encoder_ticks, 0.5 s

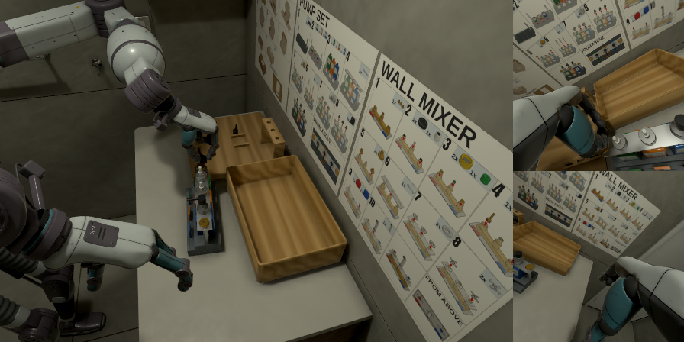R joints 62 60 -17 125 60 -99 38, 613 -354 1210, 1 0 -100, 100 0 1, 119, tips 21 -14 152, 30 130 154, 6 130 154. L joints 114 41 -99 114 56 -86 95, 704 105 1082, -2 0 -100, -95 -32 2, 6, tips 25 -39 153, 30 -74 155, 9 -56 79. Torso joints 513. Camera 765 -637 1711, 10 72 -69, 99 -11 2
2749,2735,1859,3467,2736,920,2483,119,21,-14,152,30,130,154,6,130,154,3345,2512,921,3346,2686,1072,3125,6,25,-39,153,30,-74,155,9,-56,79,513

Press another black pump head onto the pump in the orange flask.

2749,2735,1860,3467,2736,920,2483,119,21,-14,152,30,130,154,6,130,155,3345,2413,941,3291,2748,897,3351,0,32,-65,143,29,-46,143,9,-56,78,513
